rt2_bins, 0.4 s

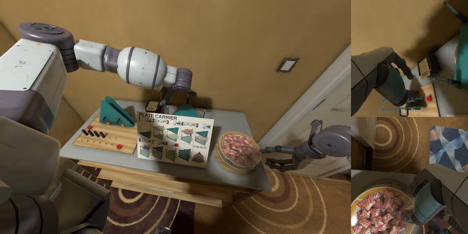R 535 -294 158, 18 68 -71, -18 -69 -71, 48, tips 21 24 153, 30 92 154, 6 93 155. L 627 327 261, -22 47 -85, -85 -52 -7, 16, tips 21 -33 153, 30 -83 155, 9 -56 78. Base. Head 22 46. Camera 119 29 709, 65 26 -72, 37 -93 0

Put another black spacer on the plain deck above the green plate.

0 128 128 128 128 128 128 151 128 128 128 128 128 128 128 128 128 88 190 128 129 130 108 220 128 128 128 128 128 128 128 128 128 128 128 128 128 128
